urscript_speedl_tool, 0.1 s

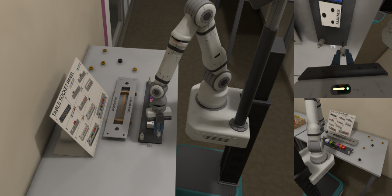R 72 1073 924, 3 96 -27, 99 0 13, 16. Base. Camera 1145, 1 68 73, 100 -1 0

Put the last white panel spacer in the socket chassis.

speedl(in_tool([0.007, 0.000, 0.024, 0.00, 0.00, 0.00]), a=5)
rq_move(254)
set_base([0.000, 0.000, 0.00])
